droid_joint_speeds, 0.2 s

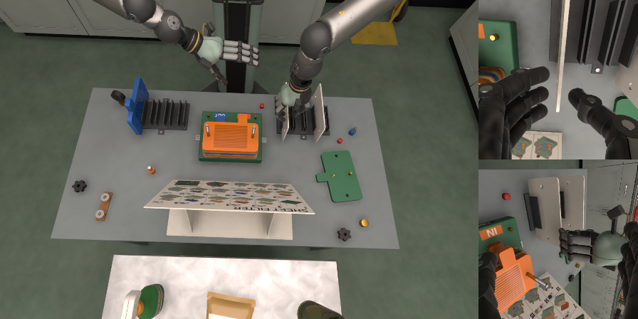R joints 76 49 -92 121 -36 5 66, 434 22 260, -1 78 -63, -1 63 78, 126, tips 0 -76 145, 23 74 147, 0 74 147, -23 74 147. L joints 92 37 -111 101 -70 -2 64, 507 199 147, 0 0 -100, -1 100 0, 20, tips 0 20 145, 23 -18 146, 0 -18 147, -23 -18 147. Torso joints 863. Base. Camera 987 32 906, -37 1 -93, -4 100 3

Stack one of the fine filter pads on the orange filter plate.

[0.00, 0.00, 0.00, 0.01, 0.00, -0.01, 0.01, 0.00, 0.000, 0.000, 0.000, 0.000, 0.000, 0.000, 0.000, 0.000, 0.000, 0.000, 0.000, 0.000, -0.02, 0.03, 0.00, 0.03, 0.04, -0.05, 0.00, 0.84, 0.000, 0.000, 0.000, 0.000, 0.000, 0.000, 0.000, 0.000, 0.000, 0.000, 0.000, 0.000, 0.000, 0.000, 0.000, 0.00]
